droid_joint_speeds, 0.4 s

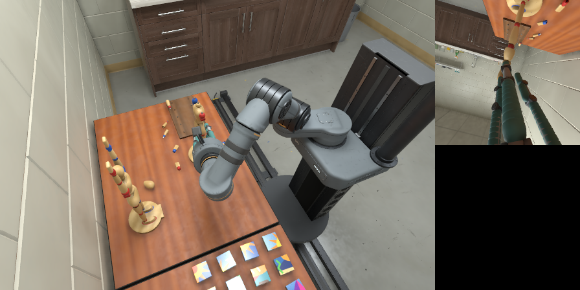R joints 20 -49 38 94 -87 123 -139, 504 -126 259, -19 -89 -41, 53 26 -80, 36. Torso joints 692. Base. Camera 668 411 920, -23 -56 -79, -93 37 0

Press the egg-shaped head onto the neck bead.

[0.26, 0.05, 0.19, -0.58, 0.69, -0.50, 0.92, 0.72, 0.000, 0.000, 0.000, 0.000]
